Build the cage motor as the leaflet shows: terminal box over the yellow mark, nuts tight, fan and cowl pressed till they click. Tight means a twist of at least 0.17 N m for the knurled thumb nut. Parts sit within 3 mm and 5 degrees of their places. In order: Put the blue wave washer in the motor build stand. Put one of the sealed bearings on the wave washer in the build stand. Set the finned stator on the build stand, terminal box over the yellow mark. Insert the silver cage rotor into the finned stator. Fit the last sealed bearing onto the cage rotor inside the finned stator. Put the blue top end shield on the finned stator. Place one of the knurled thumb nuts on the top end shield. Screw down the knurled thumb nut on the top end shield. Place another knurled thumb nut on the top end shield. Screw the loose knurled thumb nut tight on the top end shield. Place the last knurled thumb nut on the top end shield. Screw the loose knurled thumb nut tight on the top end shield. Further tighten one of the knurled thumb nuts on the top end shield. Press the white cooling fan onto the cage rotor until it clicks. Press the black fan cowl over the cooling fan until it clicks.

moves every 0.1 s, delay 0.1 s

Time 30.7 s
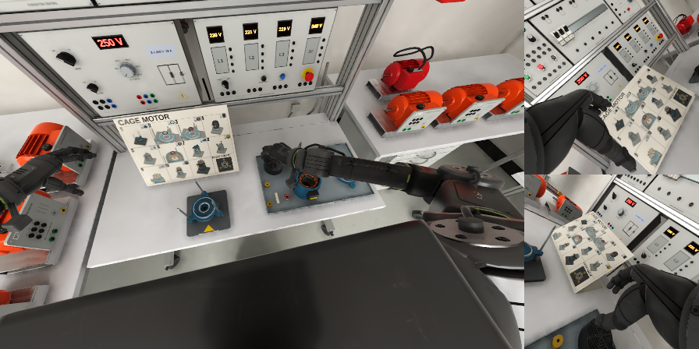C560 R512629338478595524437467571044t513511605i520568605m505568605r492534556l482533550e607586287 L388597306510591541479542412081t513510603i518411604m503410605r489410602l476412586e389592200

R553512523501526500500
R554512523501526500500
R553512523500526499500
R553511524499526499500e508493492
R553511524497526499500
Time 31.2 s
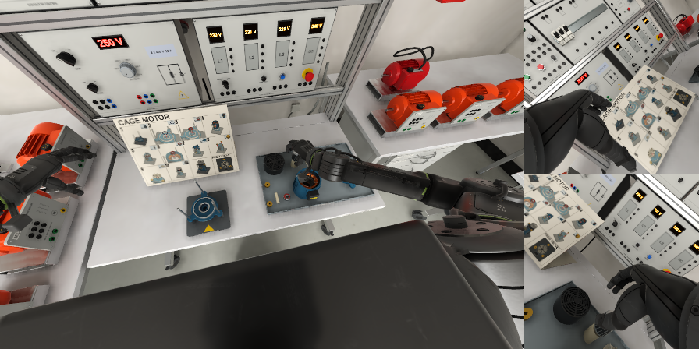C560 R533634348487594531466467588044t513511605i520568605m505568605r492534556l482533550e612584279 L388597306510591541479542412081t513510603i518411604m503410605r489410602l476412586e389592200

R552511524496526499500
R552512524495526499500
R552511524494525498500
R551511524493525499500
R551510524492525499500
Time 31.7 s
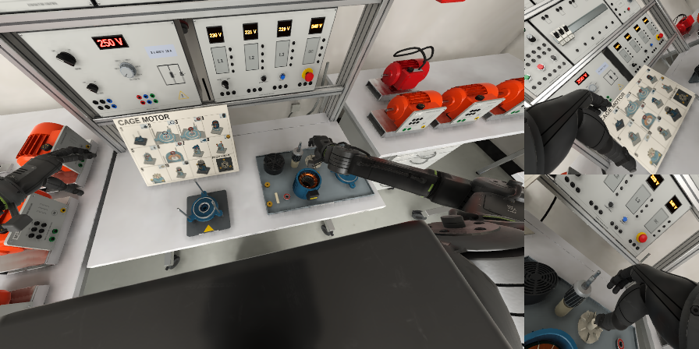C560 R554639358499596526498474596044t513511605i520568605m505568605r492534556l482533550e614582279 L388597306510591541479542412081t513510603i518411604m503410605r489410602l476412586e389592200

R550511523491524500500
R550511523491524501500
R549513523490524502500
R549515523490524502500e491504513
R549520523490524503500
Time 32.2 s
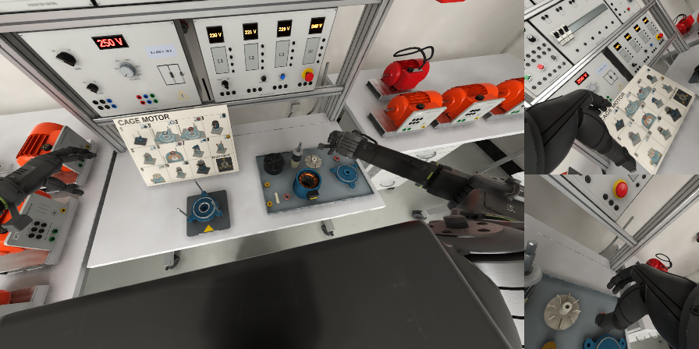C560 R575644367503599513531487594044t513511605i520568605m505568605r492534556l482533550e612583282 L388597306510591541479542412081t513510603i518411604m503410605r489410602l476412586e389592200

R548527522490523504500
R543535520492520504500
R536541516493517503500
R524543511496512502500
R514539506497508501500
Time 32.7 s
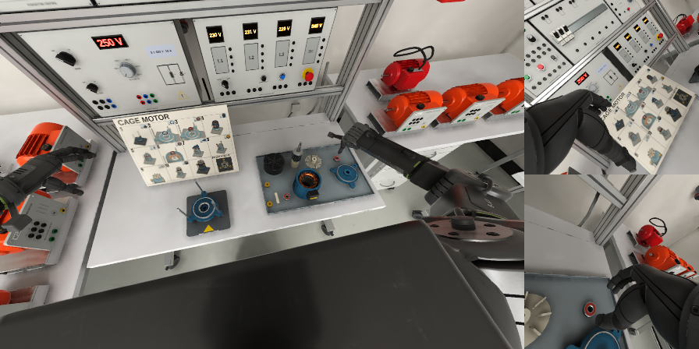C560 R591657374500600501555499583044t513511605i520568605m505568605r492534556l482533550e605589287 L388597306510591541479542412081t513510603i518411604m503410605r489410602l476412586e389592200

R506527502
hold
R500505499
hold
hold
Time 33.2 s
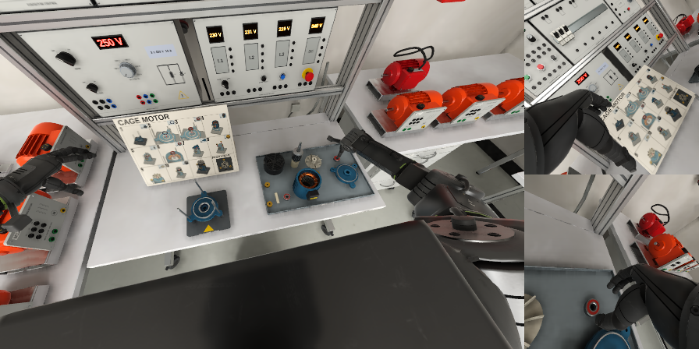C560 R593664375500600500558501582044t513511605i520568605m505568605r492534556l482533550e601592289 L388597306510591541479542412081t513510603i518411604m503410605r489410602l476412586e389592200

hold
hold
R500509500501500500500
R500518500
R500526500
R501527500
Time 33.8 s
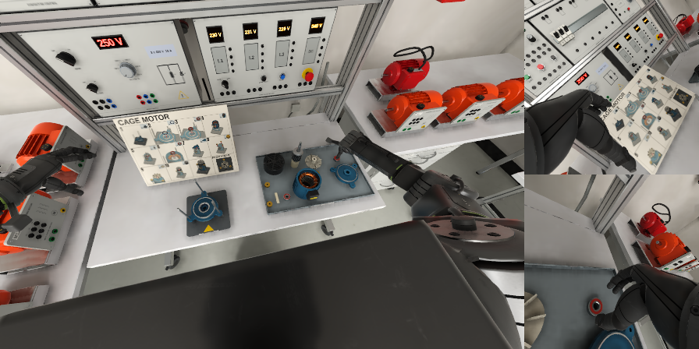C560 R593669375500600500558500582044t513511605i520568605m505568605r492534556l482533550e599594289 L388597306510591541479542412081t513510603i518411604m503410605r489410602l476412586e389592200

R500524500
R500519499
R500511499
hold
hold
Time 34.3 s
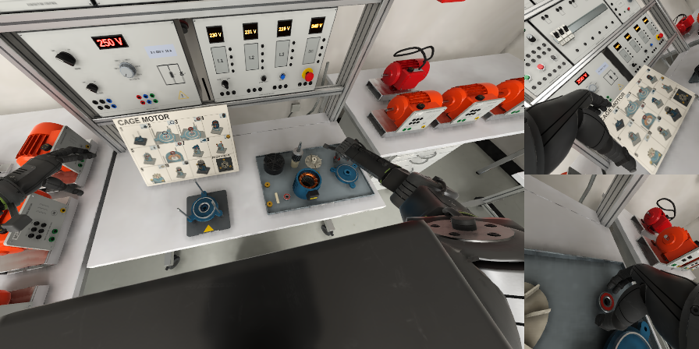C560 R593676375500600500558500582044t513511605i520568605m505568605r492534556l482533550e594598290 L388597306510591541479542412081t513510603i518411604m503410605r489410602l476412586e389592200

hold
Rt500503500i500497500m500497500
Rt500505500i500495500m500495500
Ri500495500m500495500
Rt500505500i500495500m500495500
Rt500504500i500495500m500495500
Rt500504500i500495500m500495500
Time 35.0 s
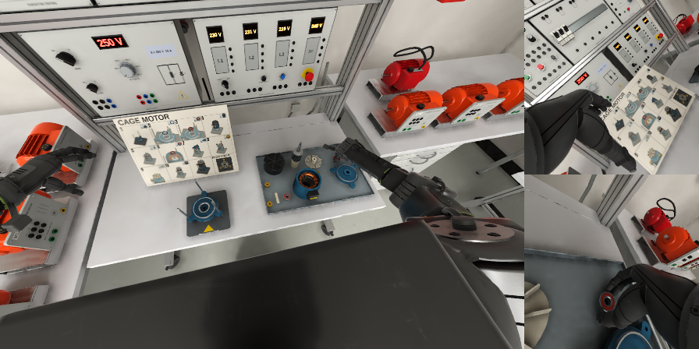C560 R593676376500600500558500582033t513517605i520562605m505562605r492534556l482533550e594598290 L388597306510591541479542412081t513510603i518411604m503410605r489410602l476412586e389592200

Rt500504500i500495500m500495500
Rt500500499i500495500m500499500
Rt500503499i500499499m500499499
Rt501509498i500498499m500497498r500500498l500500499
Rt501514497i499497499m500495498l501500498
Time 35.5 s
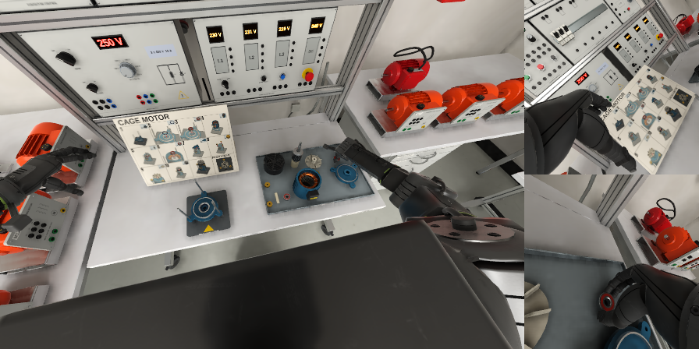C560 R593676376500600500558500582028t513518604i520558605m505558605r492534555l482533550e594598290 L388597306510591541479542412081t513510603i518411604m503410605r489410602l476412586e389592200

Rt501511498r500500497
Ri499495499l501500498
Rr500500498l501500498
Rr500500498
Rt500510498r500500498l500500498
Ri499494499m500494499r500500498l500500498
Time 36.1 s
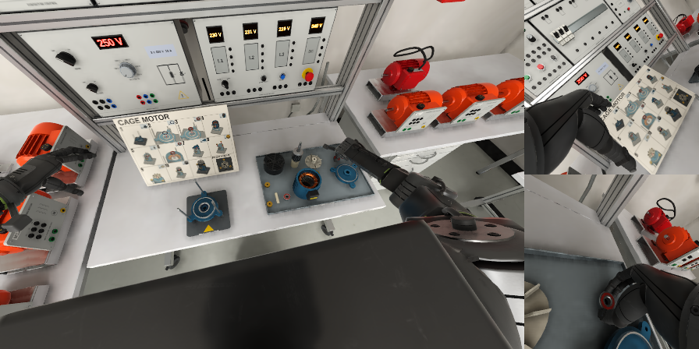C560 R593676376500600500558500582026t513519604i520558605m505558605r492534551l483533547e594598290 L388597306510591541479542412081t513510603i518411604m503410605r489410602l476412586e389592200

Rt500511498r500500498l500500498
Rt501511498r500500498l500500498
Rr500500498
hold
R500492499
R500479499
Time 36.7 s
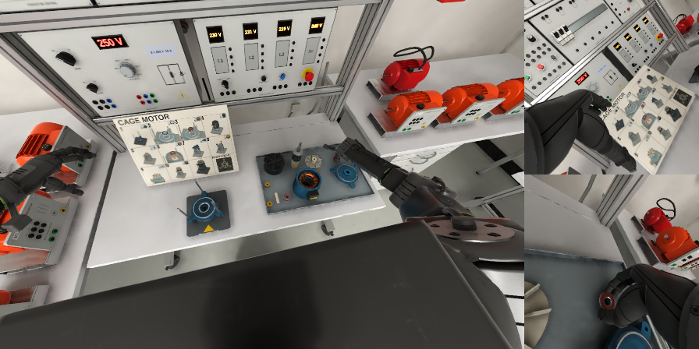C560 R593676376500600500558500582026t513519604i520558605m505558605r492533549l482533544e594598290 L388597306510591541479542412081t513510603i518411604m503410605r489410602l476412586e389592200

R496462497500498500500e523481495
R490448494500495500500m500494498r500501499l500501499
R480441489500490500500
R468441484500484500500
R458446480499480500500
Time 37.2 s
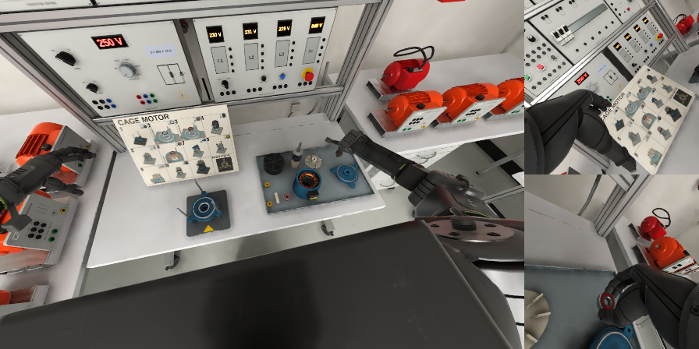C560 R589660374500600501553499585026t513519604i520558605m505558605r492534548l482534543e605589287 L388597306510591541479542412081t513510603i518411604m503410605r489410602l476412586e389592200

R452453477499477500500r499501499l500501500
R448462475499475501500
R447469474499474501500
R446475474499474501500
R446479474500474501500e502493502
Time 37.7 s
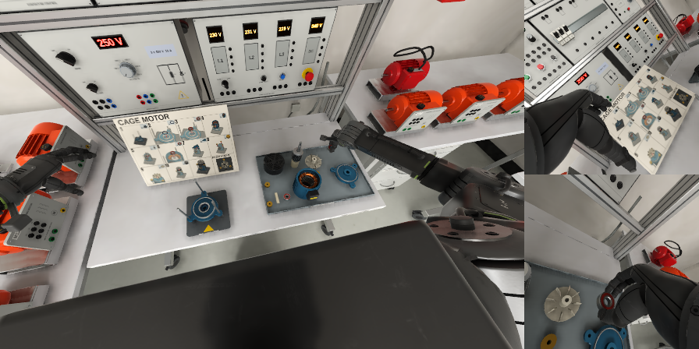C560 R570643365500600501523499597026t513519604i520558605m505558605r491535547l482535543e611582284 L388597306510591541479542412081t513510603i518411604m503410605r489410602l476412586e389592200

R446482475500474501500e500495504
R446484475500474501500
R446486474499474501500
R446487474499474500500
R446487474500474500500
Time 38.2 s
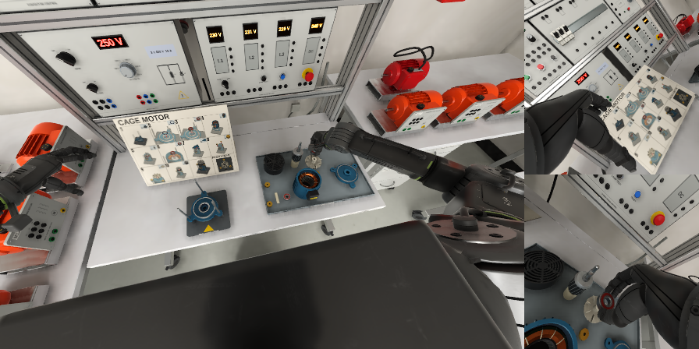C560 R548636355500600500488500599026t513519604i520558605m505558605r491535547l482535543e610582286 L388597306510591541479542412081t513510603i518411604m503410605r489410602l476412586e389592200

R446487474500474500500
R446487475500474501500
R446487475499474501500
R447487475499474501500
R447487475500474501500
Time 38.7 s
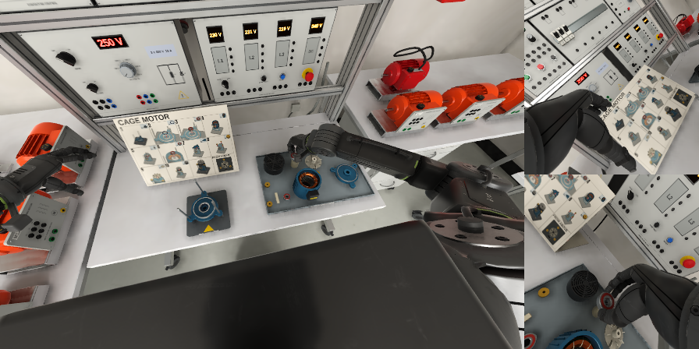C560 R526631345500600500454500589026t513519604i520558605m505558605r491535547l482535543e604586291 L388597306510591541479542412081t513510603i518411604m503410605r489410602l476412586e389592200

R447487475500474500500
R447487474500475500500e472507522
R447487474500475500500
R447487475500475501500
R447487475500474501500
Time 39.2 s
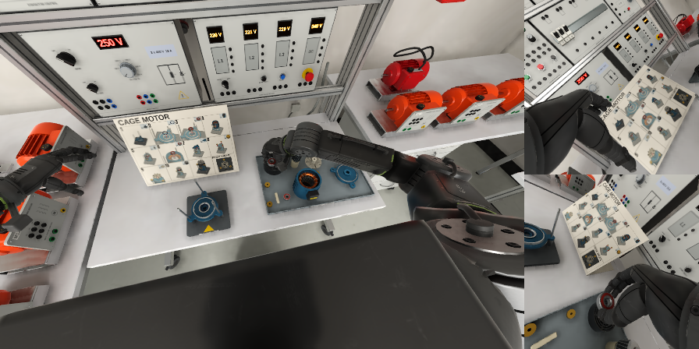C560 R505627336501600500426500567026t513519604i520558605m505558605r491535547l482535543e593589300 L388597306510591541479542412081t513510603i518411604m503410605r489410602l476412586e389592200

R448487475500474501500
R448487474500474501500
R448488474500475500500
R447489474500475500500
R447489475500475500500
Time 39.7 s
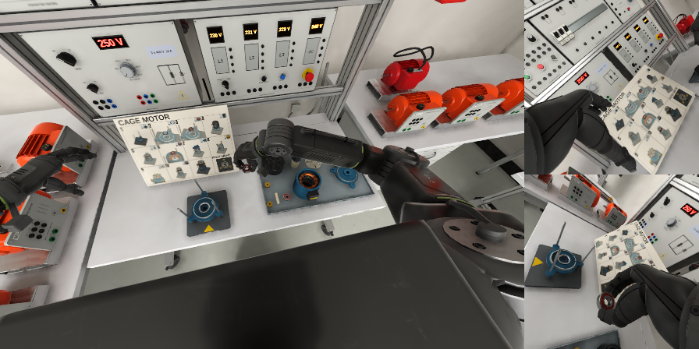C560 R483622326500600500407500537026t513519604i520558605m505558605r491535547l482535543e576591308 L388597306510591541479542412081t513510603i518411604m503410605r489410602l476412586e390592200

R447491475500474501500
R448492475500474501500
R448496474500474501500
R448499474500475501500
R450507475500476501500
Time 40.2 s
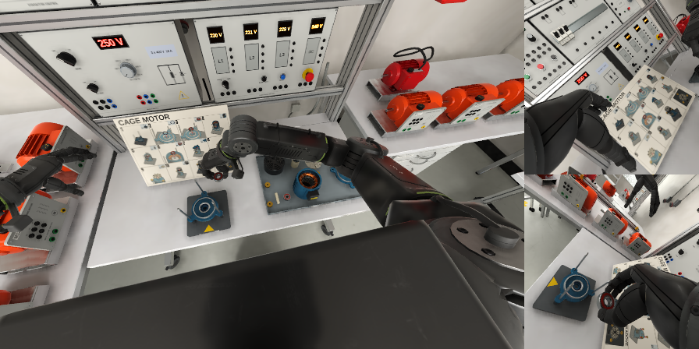C560 R462620316501600500400501501026t513519604i520558605m505558605r491535547l482535543e555590314 L388597306510591541479542412081t513510603i518411604m503410605r489410602l476412586e390592200

R453516477500477501500
R461524480500481500500
R473529486500487501500
R486527492500493501500
R495518496500497501500
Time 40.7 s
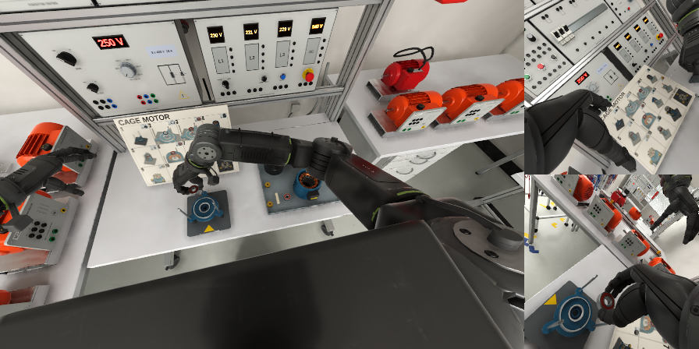C560 R445627308501600500403501474026t513519604i520558605m505558605r491535547l482535543e540592312 L388597306510591541480542412081t513510603i518411604m503410605r489410602l476412586e390592200

hold
hold
hold
hold
R502509501
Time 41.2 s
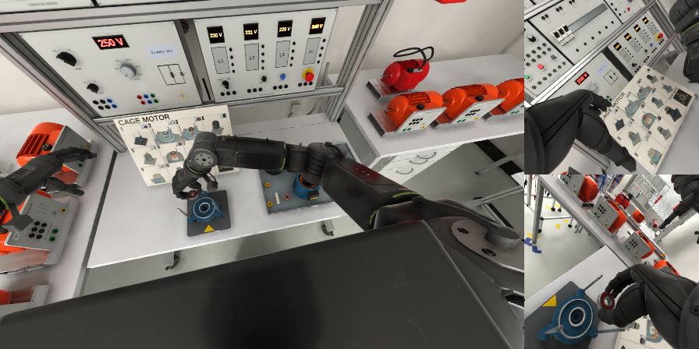C560 R444631307500600500404500472026t513519604i520558605m505558605r491535547l482535543e539593311 L388597306510591541479542412081t513510603i518411604m503410605r489410602l476412586e390592200

R502520502
R502531501
R502537500
R501540500e499512491
R501542499
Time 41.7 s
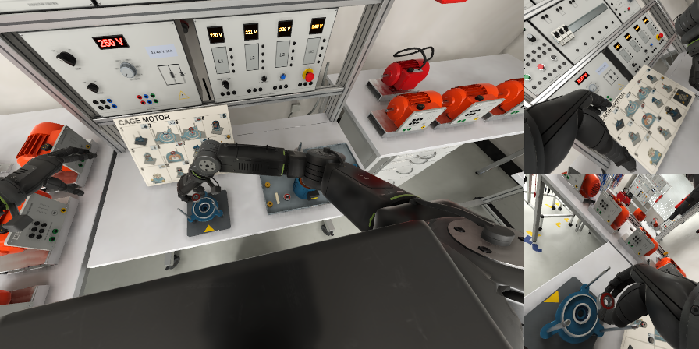C560 R444642308500600500404500473026t513519604i520558605m505558605r491535547l482535543e539597308 L388597306510591541479542412081t513510603i518411604m503410605r489410602l476412586e390592200

R501540499
R501538499t500511498r500501500
R501532499
R502525499
R502515499
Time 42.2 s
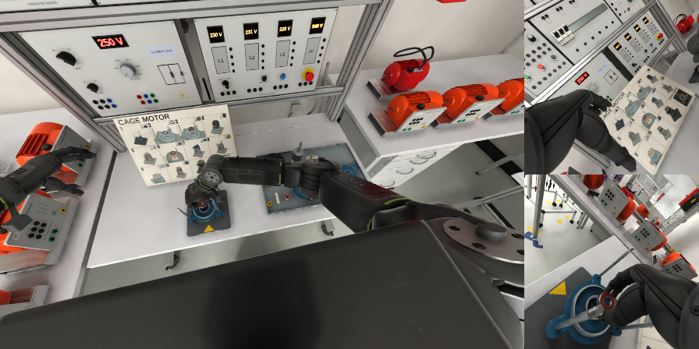C560 R444657308500600500404500473026t512519604i520558605m505558605r491536547l482535543e538601304 L388597306510591541479542412081t513510603i518411604m503410605r489410602l476412586e390592200

hold
R501502499
hold
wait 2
R501501499
R500503499
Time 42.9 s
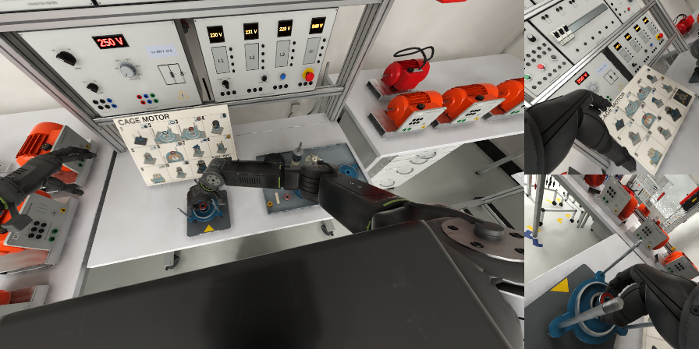C560 R444659308500600500404500473026t512519604i520558605m505558605r491536547l482535543e538602303 L388597306510591541479542412081t513510603i518411604m503410605r489410602l476412586e390592200

R500505499
R500505499
R501505500
R502505500
R502505499
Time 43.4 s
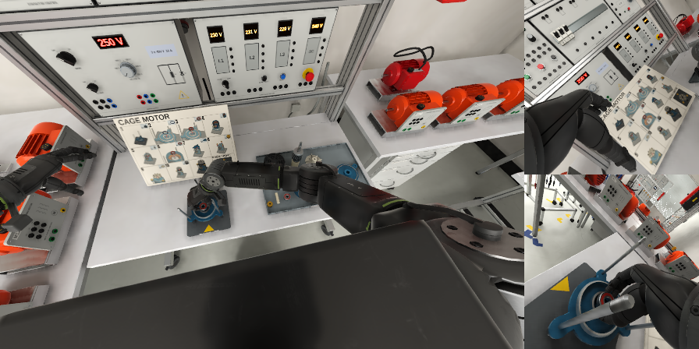C560 R444661308500600500404500473026t512519604i520558605m505558605r491536547l482535543e537603302 L388597306510591541479542412081t513510603i518411604m503410605r489410602l476412586e390592200

R501505499
hold
R501499499
hold
hold
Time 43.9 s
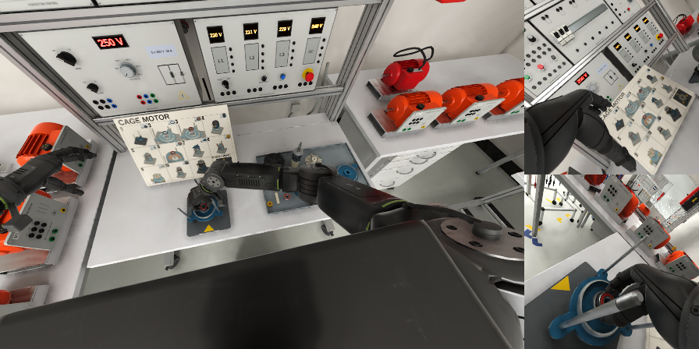C560 R444662308500600500404500473026t512519605i519557605m505557605r491536547l482535543e537603302 L388597306510591541479542412081t513510603i518411604m503410605r489410602l476412586e390592200

hold
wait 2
Rt501507499i500497499m500497499
Rt500501500i500499500m500499500
Rt500499500i500501500m500501500
Rt500499500i500502500m500502500
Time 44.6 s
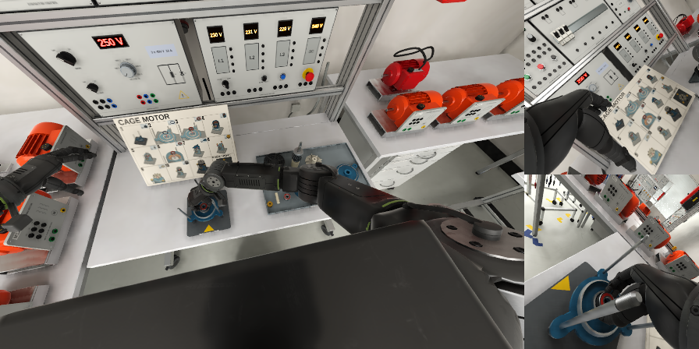C560 R444662308500600500404500473028t512518605i520558605m505558605r491536547l482535543e537603302 L388597306510591541479542412081t513510603i518411604m503410605r489410602l476412586e390592200

Rt500498500i500503500m500503500
Rt500498500i500503500m500503500
Rt500496500i500505500m500505500r500499502l500499502
Rt500498500r500499503l500499503
Rr500497504l501498503
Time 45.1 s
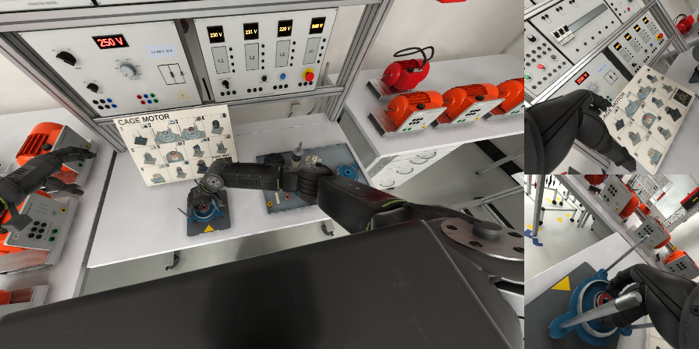C560 R444662308500600500404500473036t512514605i520563605m505563605r491535548l482534544e537603302 L388597306510591541479542412081t513510603i518411604m503410605r489410602l476412586e390592200

Rr500499505l501499504
hold
Rl500500503
Rr500500502
hold
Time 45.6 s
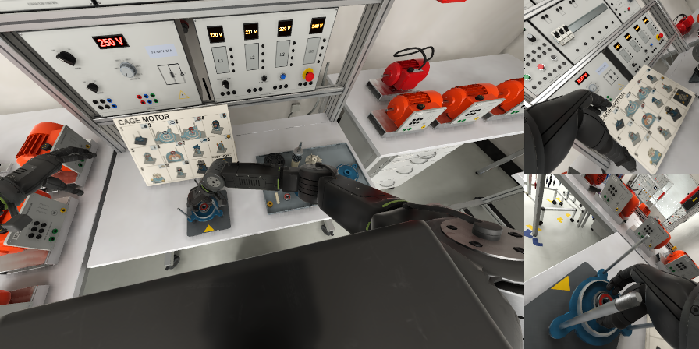C560 R444662308500600500404500473038t512514605i520565605m505564605r491534555l482533550e537603302 L388597306510591541479542412081t513510603i518411604m503410605r489410602l476412586e390592200

hold
R501487499r500500501
R502473499
R502457500
R501448500
R501443499
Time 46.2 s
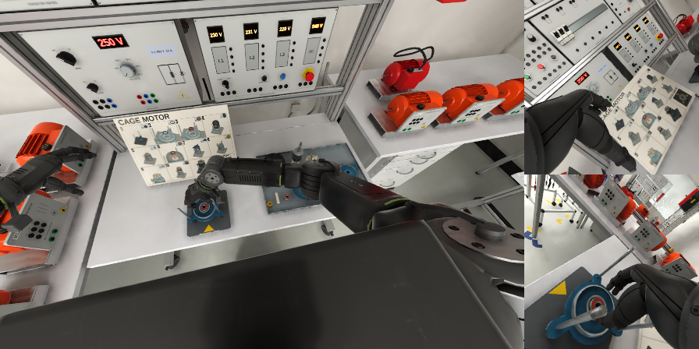C560 R444651308500600500404500473038t512514605i520565605m505564605r492534555l482533550e539600305 L388597306510591541479542412081t513510603i518411604m503410605r489410602l476412586e390592200

R501442499
R501447499
R502454499
R502469499
hold
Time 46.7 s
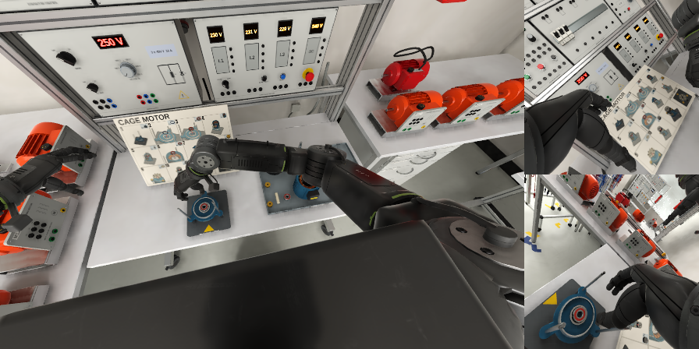C560 R444631308500600500404500473038t512514605i520565605m505564605r492534555l482533550e540593311 L388597306510591541479542412081t513510603i518411604m503410605r489410602l476412586e390592200

hold
R501498499
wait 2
Rt500499500i500503500m500501500
Rt500488501i500515499m500508500r500499504l501500501
Rt500472496i499531493m500519498r499508525l500500515
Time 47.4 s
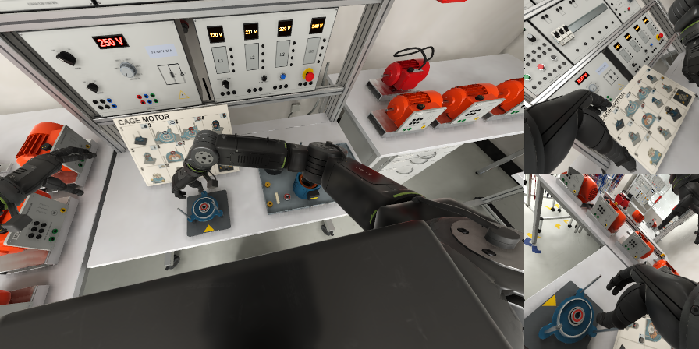C560 R444630308500600500404500473044t512511605i520569605m505566605r492533556l482533550e540593311 L388597306510591541479542412081t513510603i518411604m503410605r489410602l476412586e390592200

Rt499464490i498538487m499535492r496539541l497517534
Rt499467484i498528488m498538486r498565532l493552533
Rt500480488i499517490r499565510l490570507
Rt501490493m499514492l494557487
Rt501495496i500504497l498528482
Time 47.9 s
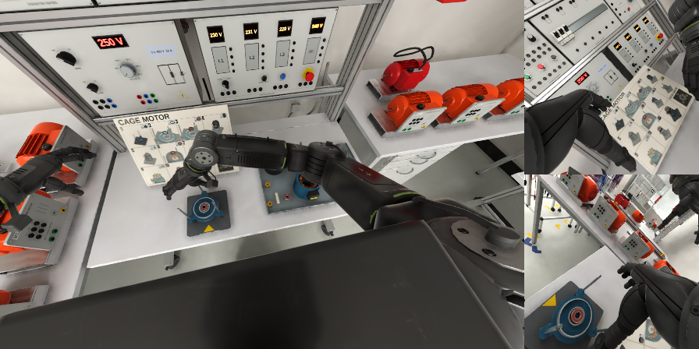C560 R444630308500600500404500473081t512471592i518608591m503609592r489601593l473597578e540593311 L388597306510591541479542412081t513510603i518411604m503410605r489410602l476412586e390592200

Rt501498497r500510495l501508491
R510500502500500503500t500502500i499500500m500499500r500503500l502499501
R525501505499500506500t500504503i499497502m500498501
R543503510498501509500t500502502i500497502m500497502
R557505513497502512500i500499501m500499501l500501499
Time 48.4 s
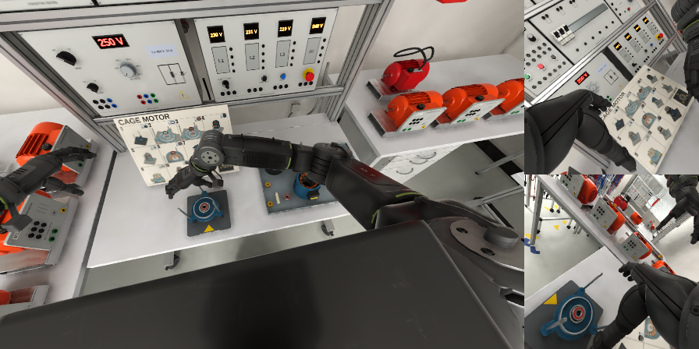C560 R450630309495600499404495473081t512472592i517608591m503609592r489608591l475601575e548595311 L388597306510591541479542412081t513510603i518411604m503410605r489410602l476412586e390592200

R564506515496502513500t500503502i500498501m500499500e575507488
R568507516496502513500t500499499i500501500
R568508516496502512500t500502501i500498501m500498501
R569508516497502511500t500499500i500499501m500499502
R568508516497502509500t500501501m500501500
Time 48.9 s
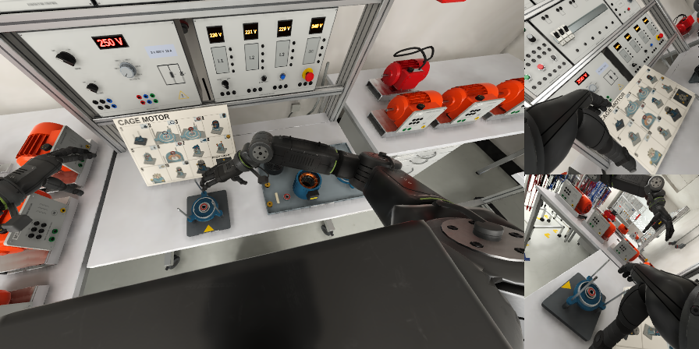C560 R475633316477597495406477476081t513473593i517606592m503607593r489607591l475603573e577597304 L388597306510591541479542412081t513510603i518411604m503410605r489410602l476412586e390592200

R568507516498502507500t500504503i500498502m500499500
R568507516t500499499i500500501m500499500
R568507516499502502500m500499501
R568507516500502500500i500501499
R567507516500502497500
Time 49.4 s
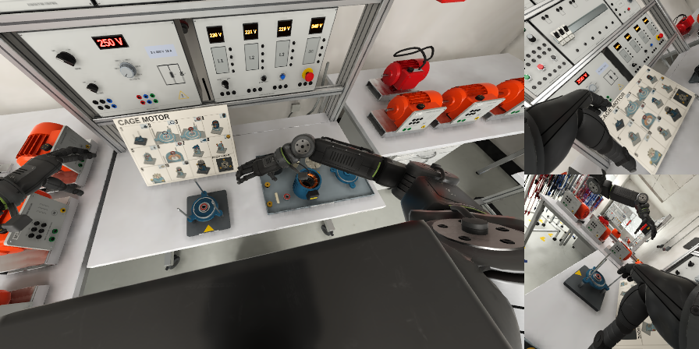C560 R502636322471596494407470479081t513473592i517606594m503607594r489607591l475603573e598592293 L388597306510591541479542412081t513510603i518411604m503410605r489410602l476412586e389592200

R566507516501502494500
R566507516501501491500
R565507516502502489500e525474489
R565507515502502487500
R562507515503502486500
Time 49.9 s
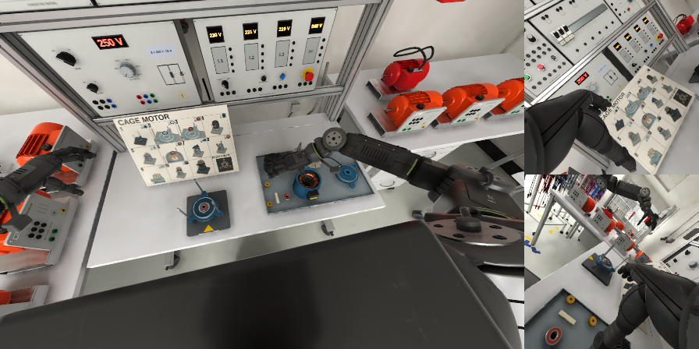C560 R528639329481598497404481481081t513472592i517606593m503607594r489607591l475603573e609582287 L388597306510591541479542412081t513510603i518411604m503410605r489410602l476412586e389592200

R558508513502501485500
R548511511502501487500
R537514509502501489500
R525513506
R514509503501500496500
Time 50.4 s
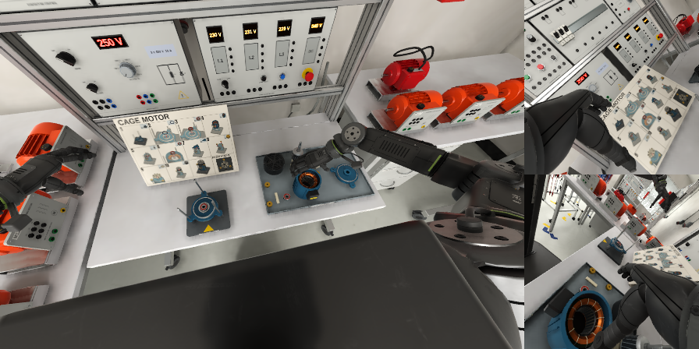C560 R547643334498600500402498482081t513472592i518606593m503607594r489607591l475603573e613577285 L388597306510591541479542412081t513510603i518411604m503410605r489410602l476412586e389592200

hold
hold
hold
hold
R500510497500500499500
R501521496
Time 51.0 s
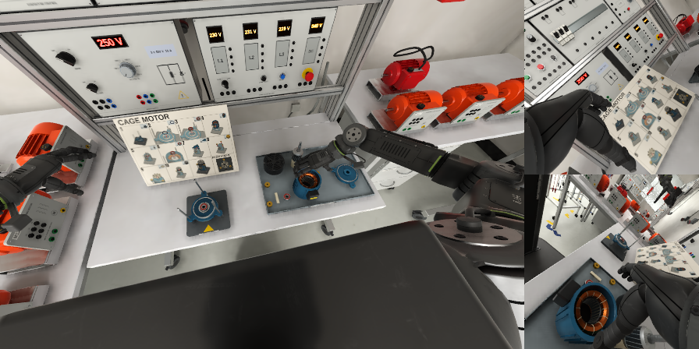C560 R549645334499600500402500482081t513472592i517606593m503607594r489607591l475603573e613578285 L388597306510591541479542412081t513510603i518411604m503410605r489410602l476412586e389592200

R501531496
R501533497
R501530498
R500524499
R501515499
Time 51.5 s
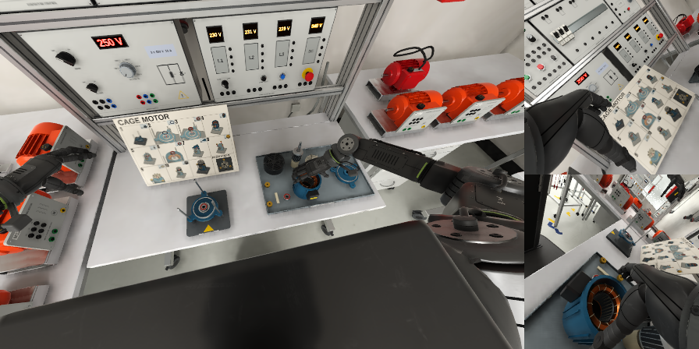C560 R549657333500600500402500482081t513472592i518606593m503607594r489607591l475603573e610583285 L388597306510591541479542412081t513510603i518411604m503410605r489410602l476412586e389592200

hold
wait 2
R500500499
hold
Rt500504504i500495504m500495504r500494504l501495505
hold
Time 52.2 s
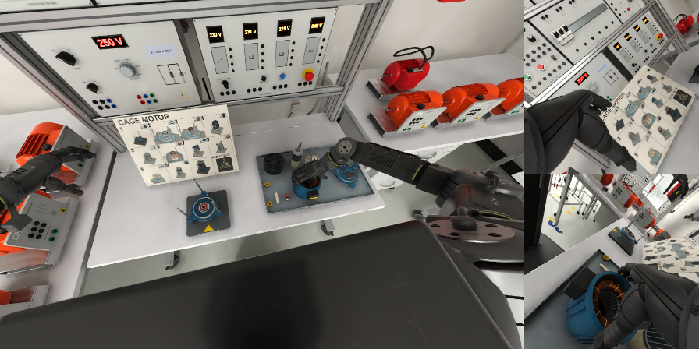C560 R549659333500600500402500482081t513473593i517606593m503606595r489606592l475602574e609584285 L388597306510591541479542412081t513510603i518411604m503410605r489410602l476412586e389592200

Rt500504503i500495504m500495504r500494504
Rt500503501i500494504m500495504r500495504l500496504
Rt500502501i500494504m500495504r500495503l500496504
Ri500494504m500494503r500495503l500496504
Rt500501501i500499500m500494503r500494503l501496503
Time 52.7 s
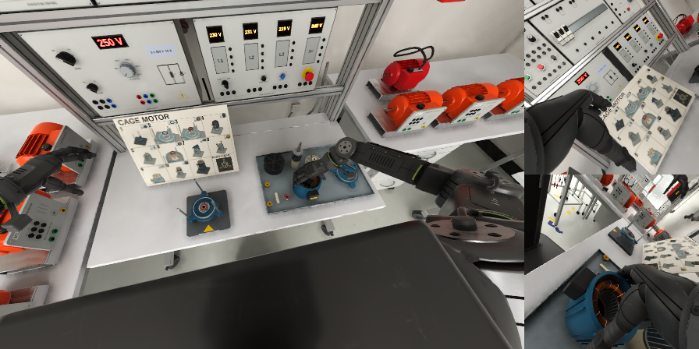C560 R549659333500600500402500482081t513478597i518599599m503598601r490597598l476595581e609584285 L388597306510591541479542412081t513510603i518411604m503410605r489410602l476412586e389592200

Rt500503501m500494503r500495503l500495503
Rt500504502i500500499m500499500r500495503l500492505
Rt500504503r500501500l500496503
Rt500504502m500500499r500501499l500497502
Rt500503502i500501500
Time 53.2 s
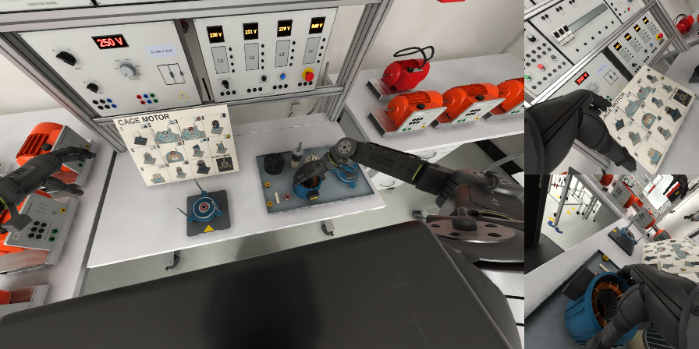C560 R549659333500600500402500482081t513483600i518599598m503597601r489595600l476588586e609584285 L388597306510591541479542412081t513510603i518411604m503410605r489410602l476412586e389592200

Rt500504502l500501499
Rt500504502l500502499
Ri500498501l501503498
Rt500516504i500491504m500494502r500498501l501501499
Rt501532504i500483506m500489502r500495502
Rt502544501i499477506m500485502r501493502
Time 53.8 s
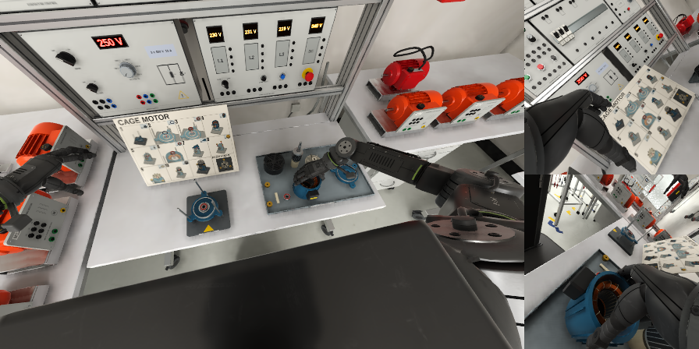C560 R549659333500600500402500482081t513489602i518597599m503597601r489595599l477588585e609584285 L388597306510591541479542412081t513510603i518411604m503410605r489410602l476412586e389592200

Rm500485502r501492502l499501499
Rm500484502
Rt500539500i499481505
hold
Ri499482505
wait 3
R500499499
hold
R500498499500501500500
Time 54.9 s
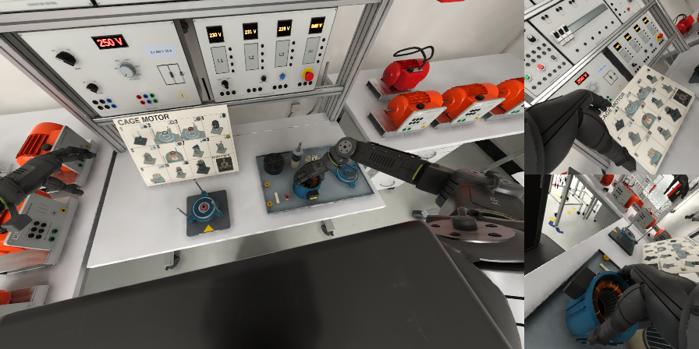C560 R549659333501600500402501482081t513491603i518597599m503597601r489596599l476589585e609584285 L388597306510591541479542412081t513510603i518411604m503410605r489410602l476412586e389592200

Rt499539500m501483503
R499497499
R499496499
hold
R499495499
R499494499t498538500r502491503l501500500
hold
R500493499
R500492499
R500491499
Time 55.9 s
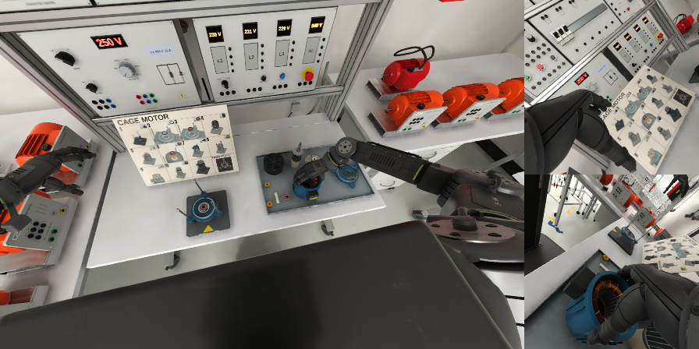C560 R549658333501600500402501483081t513491603i518597599m503598601r489596599l477589585e609584284 L388597306510591541479542412081t513510603i518411604m503410605r489410602l476412586e389592199

R500490499t497537500m501482503r502490503
R499490499
R499490499
R499490499
R499486499
